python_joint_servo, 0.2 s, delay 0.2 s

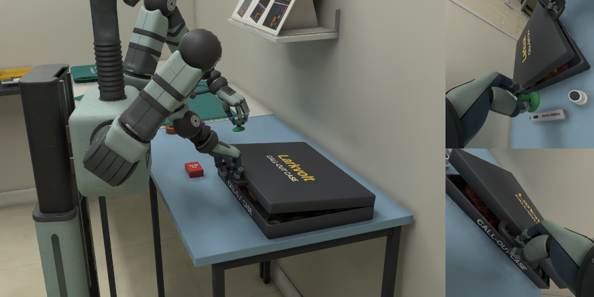R joints 139 -2 75 142 68 15 39, 340 12 885, 9 2 -100, 96 26 9, 2, tips 13 30 105, 18 44 105, 3 44 105, -11 43 103. L joints 164 9 -52 135 -56 -14 -78, 388 308 935, 24 2 -97, -69 70 -16, 13, tips 12 -25 104, 18 -50 106, 4 -52 105, -11 -45 102. Torso joints 612. Base. Camera 256 -1296 1484, 5 93 -37, 100 -6 -2
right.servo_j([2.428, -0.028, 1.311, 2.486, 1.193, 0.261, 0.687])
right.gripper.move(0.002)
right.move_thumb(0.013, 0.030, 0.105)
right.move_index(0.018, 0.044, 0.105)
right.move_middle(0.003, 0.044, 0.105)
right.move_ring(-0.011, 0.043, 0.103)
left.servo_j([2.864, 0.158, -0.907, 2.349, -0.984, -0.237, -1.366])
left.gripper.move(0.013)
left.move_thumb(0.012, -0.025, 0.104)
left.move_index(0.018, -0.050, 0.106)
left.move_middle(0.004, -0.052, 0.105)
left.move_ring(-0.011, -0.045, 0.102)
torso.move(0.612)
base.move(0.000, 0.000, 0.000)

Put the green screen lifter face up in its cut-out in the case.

right.servo_j([2.513, 0.091, 1.379, 2.440, 1.177, 0.127, 0.554])
right.gripper.move(0.000)
right.move_thumb(0.013, 0.031, 0.105)
right.move_index(0.018, 0.043, 0.105)
right.move_middle(0.003, 0.043, 0.105)
right.move_ring(-0.011, 0.041, 0.102)
left.servo_j([2.864, 0.160, -0.909, 2.351, -0.984, -0.232, -1.375])
left.gripper.move(0.001)
left.move_thumb(0.014, -0.036, 0.101)
left.move_index(0.017, -0.044, 0.103)
left.move_middle(0.003, -0.049, 0.104)
left.move_ring(-0.011, -0.046, 0.102)
